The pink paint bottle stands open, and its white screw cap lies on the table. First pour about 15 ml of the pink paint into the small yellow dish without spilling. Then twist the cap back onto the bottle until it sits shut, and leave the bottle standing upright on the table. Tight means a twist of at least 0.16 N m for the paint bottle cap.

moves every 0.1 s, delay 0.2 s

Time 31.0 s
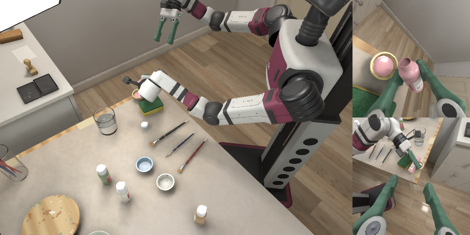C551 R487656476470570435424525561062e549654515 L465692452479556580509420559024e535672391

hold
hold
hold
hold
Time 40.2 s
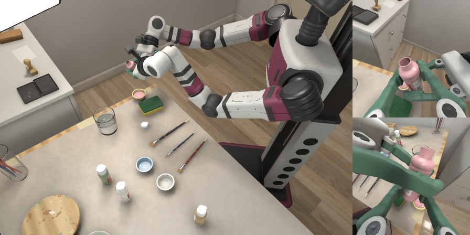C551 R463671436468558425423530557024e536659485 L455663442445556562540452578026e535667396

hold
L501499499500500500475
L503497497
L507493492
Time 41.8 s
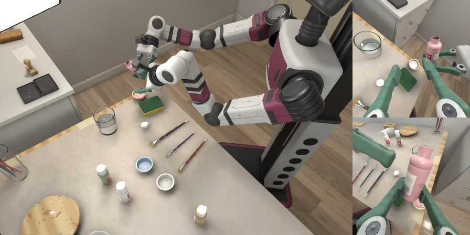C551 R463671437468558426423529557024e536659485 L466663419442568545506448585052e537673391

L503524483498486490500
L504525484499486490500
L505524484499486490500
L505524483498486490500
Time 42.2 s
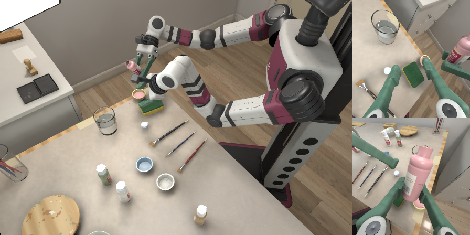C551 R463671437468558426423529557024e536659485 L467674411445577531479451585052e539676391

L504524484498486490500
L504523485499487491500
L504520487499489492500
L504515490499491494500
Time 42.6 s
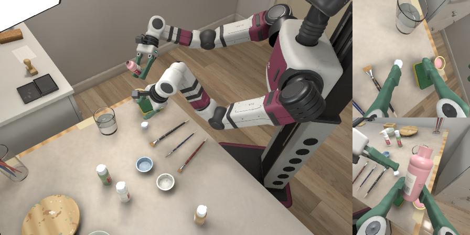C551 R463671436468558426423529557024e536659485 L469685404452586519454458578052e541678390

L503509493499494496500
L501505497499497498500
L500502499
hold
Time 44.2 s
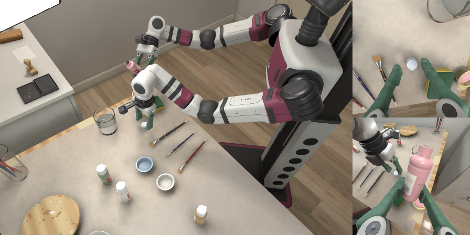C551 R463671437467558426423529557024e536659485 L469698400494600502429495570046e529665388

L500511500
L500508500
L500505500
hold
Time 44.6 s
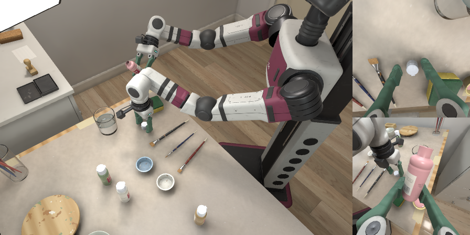C551 R463671436468558426423529557024e536659485 L469704399500600501429500570046e527662388

hold
L500500500500500500471
hold
hold
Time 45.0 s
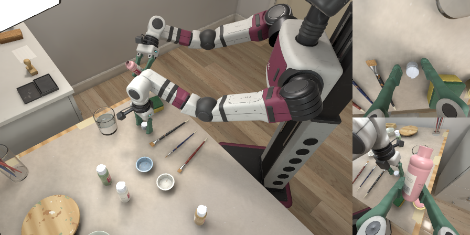C551 R463671436468558426423529557024e536659485 L469705399500600501429500570046e528663388

hold
hold
hold
hold
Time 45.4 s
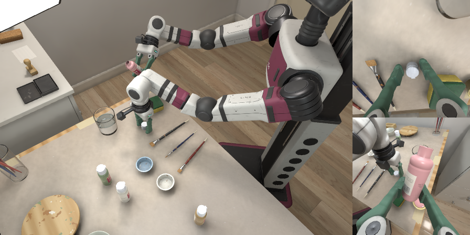C551 R463671436468558426423529557024e536659485 L469705399500600501429500570035e528663388

hold
hold
hold
hold
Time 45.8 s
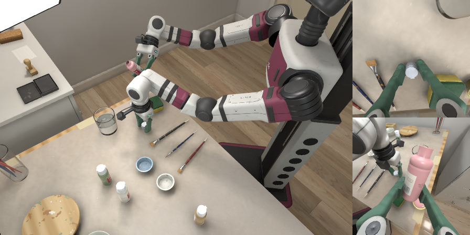C551 R463671436468558426423529557024e536659485 L469705399500600501429500570026e528663388

hold
R499501501500500502500 L501497501
R497502502501501504500 L500492501
R494504503501501507500 L499487503501498500500
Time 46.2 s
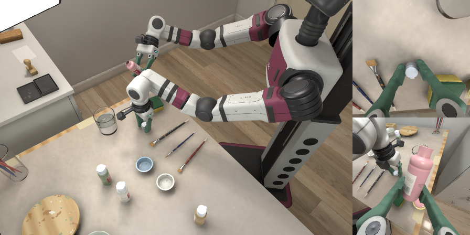C551 R463671436468558426423529557024e536659485 L469705399500600501429500570025e528663388

R492506504500501511500 L498482506502495501500
R491508506500502514500 L498478512503492501500
R489508507500502517500 L496476518504489501500
R489508507500502518500 L495475521506486501500
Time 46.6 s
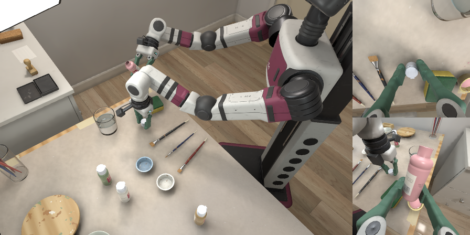C551 R460673438461555427421520558024e538662486 L469700401499600502426498567025e527661388

R489509507501503517500 L495476523507485501500
R490509507501503517500 L495476524507485502500
R491508506501503517500 L495476524507484502500
R492507506501504517500 L495476524508484502500
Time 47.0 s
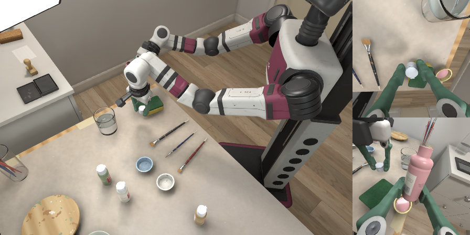C551 R455677441445544429420499560024e542669486 L467689410497599510414492551025e525655391

R492506506501504517500 L495476524508484502500
R493506506502504517500 L495476523507484502500
R494507506502505516500 L496476523507484501500
R495506505502505514500 L496476523508484501500
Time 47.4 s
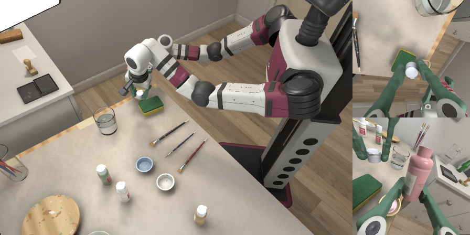C551 R451680444432529432426478564024e547675485 L464678421490598519405485527025e524649394

R496504504501504512500 L496475523508485502500
R498503502501503508500 L496475523507485502500
R499502502501502505500 L496477522507484502500
L496480519507486502500
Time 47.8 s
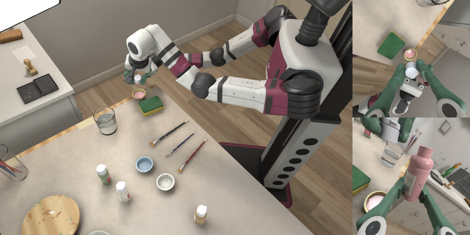C551 R449682446423515437437461567024e550680481 L462668431482595527402481501025e524643398

L497483516506489501500
L498488511504492501500
L499492507502496501500
L500496503501498501500
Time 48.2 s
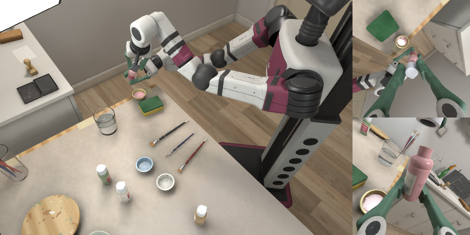C551 R449683447422512439440458568024e551681480 L461659440475592531404481478025e524638402

hold
hold
L500500500506481493500
L500500500512462486500
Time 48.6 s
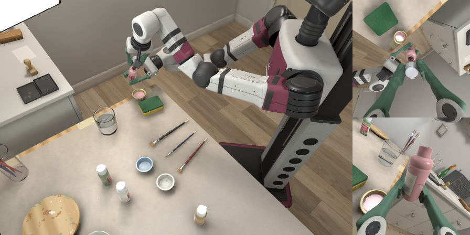C551 R449683447422512439440458568024e551681480 L461656442472591532406480473025e525637403

L500500499514456484500
L500500499514455485500
L500500500514455485500
L501500500514455484500
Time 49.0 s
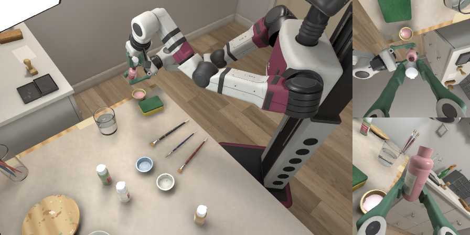C551 R449683447422512439440458568024e551681480 L460657442472591532426501433025e525637403

L501500500514455484500
L500499500514455484500
L500500500514455485500
L500500500514455485500
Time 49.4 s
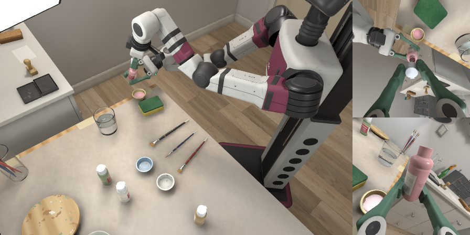C551 R449683447422512439440458568024e551681480 L461657442472591532490530405025e525637403

L500500500515455484500
L500499500515455484500
L500500500514455485500
L501500500514455485500
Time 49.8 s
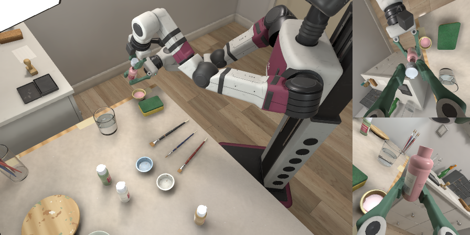C551 R449683447422512439440458568024e551681480 L460657442472591532559542431025e525637403

L501500500514455484500
L500500500514456484500
L500499499514455485500
L500499499513458486500
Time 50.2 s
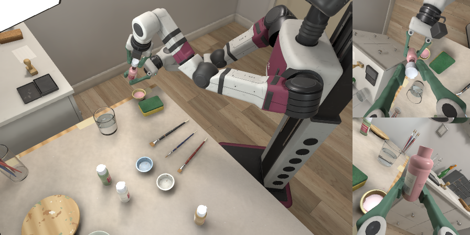C551 R449683447422512439440458568024e551681480 L461657442472591532595531495025e525637403

L501500500508474491500
L500500500503491497500
hold
L500500500
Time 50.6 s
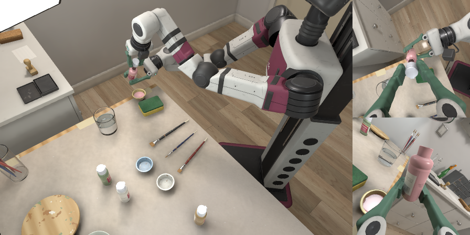C551 R449683447422512439440458568024e551681480 L461657441472591531585509552025e525637403

L500501500500500499500
L498505501502502497500
L496509501504503494500
L494511502504504494500
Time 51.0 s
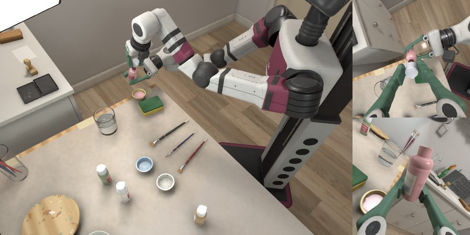C551 R449683447422512439440458568024e551681480 L460657442472591531585507553025e525637403

L494511502503503495500
L496508502502501497500
L498505502
L500503502
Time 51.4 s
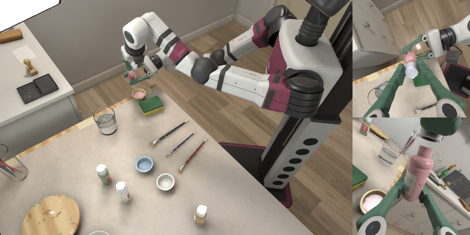C551 R449683447422512439440458568024e551681480 L458662442482591537587497549025e523630401

L500502501
L501502501
hold
L502501502
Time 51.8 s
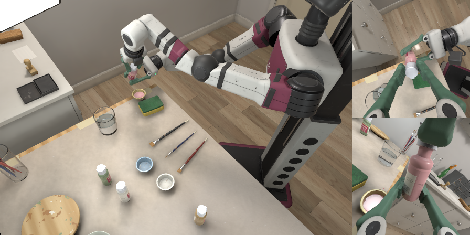C551 R449683447422512439440458568024e551681480 L458663443483591538587496549025e523629402

L502501502
L502502502499499502500
L501503501497498505500
L500504501496497506500
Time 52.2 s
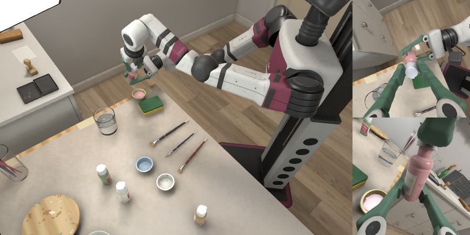C551 R449683447422512439440458568024e551681480 L458663443483591538587496549025e523630402

L500505501497497505500
L500504501498498503500
hold
hold
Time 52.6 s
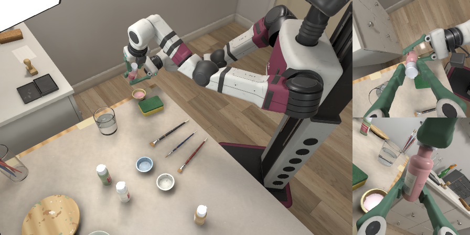C551 R449684447422512439440458568024e551681480 L458664444474591533585506552025e525637403

L501503500
L502502499501501499500
L501502499503503495500
L499502498505505491500
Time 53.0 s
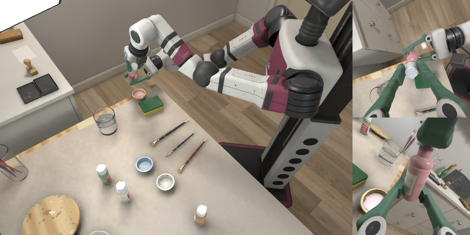C551 R449684447422512439440458568024e551681480 L458664444473591532585507553025e525637404

L499503499504503493500
L499505500
L500506501
hold
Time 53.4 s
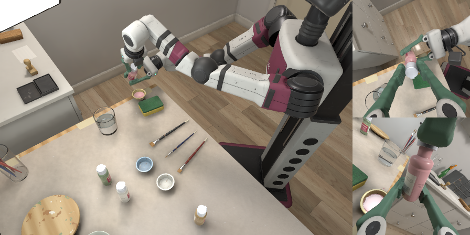C551 R449683447422513439440457568024e551681480 L458664443483591538587496548025e523631401

L501506501
L501506501
L502506502
L502506502499500500500
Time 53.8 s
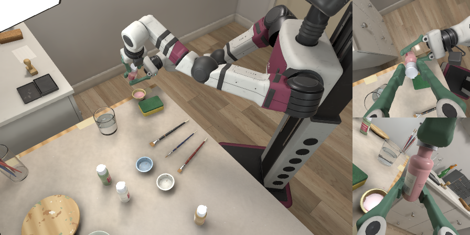C551 R449684447422513439440458568024e551681480 L458664443483591538587496548025e523631402

L501507502498499502500
L501508502497498504500
L500508502496497506500
L500509502496497505500
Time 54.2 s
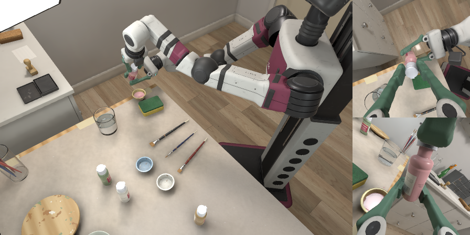C551 R449684447422512439440458568024e551681480 L458664444481591537587498549025e524632402

L500508501498498503500
L500508501
hold
hold
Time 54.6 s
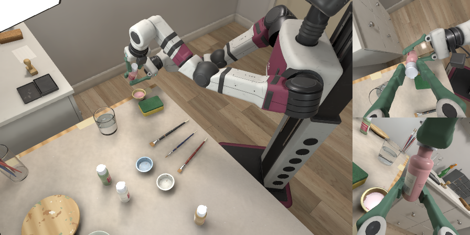C551 R449684447422512439440458568024e551681480 L458665444473591532585507552025e525638404

L501507501499499500500
L501505501500499499500
L500506501503502494500
L498506500505505490500
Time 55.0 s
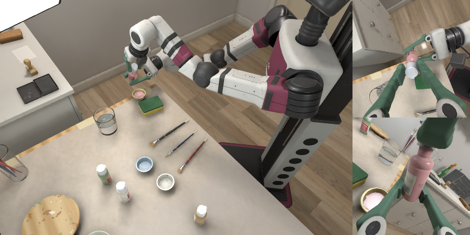C551 R449684447422512439440458568024e551681480 L458664444472591532585508552025e526638404

L498507500504503493500
L499508501
R501494499500500501500 L499509502
hold
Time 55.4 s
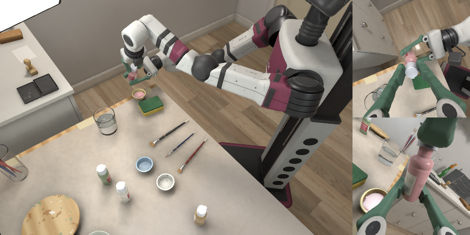C551 R448684447422513439440458568024e551681480 L458665444483591538587496549025e523629402

L500509502
L501509502
L502509502
L502510503
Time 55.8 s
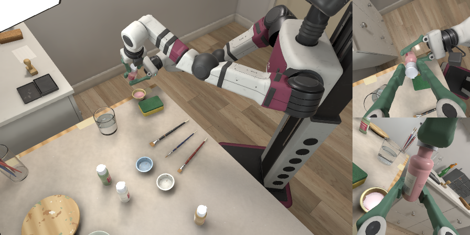C551 R448685448421513440440458569024e551681480 L457665444483591538587496549025e523628402

L501511503498499502500
L501511503496497504500
L500512502496496506500
L500512502497497506500
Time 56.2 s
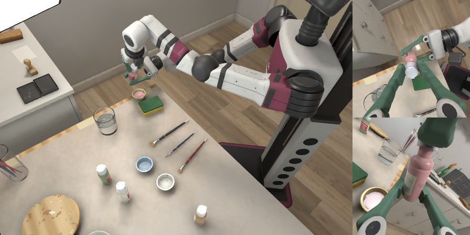C551 R449685448421513440441458569024e551681481 L458665444481591537587498549025e524631403

L500512502498498503500
R501491495
hold
hold
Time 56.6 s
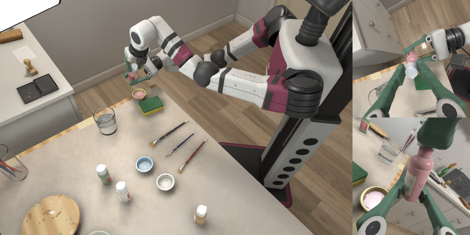C551 R449685448421513440441458569024e551681481 L458665445472591532585507553025e526638404

L500510501
L500509500500500499500
L499509500503503494500
L498509500505505490500
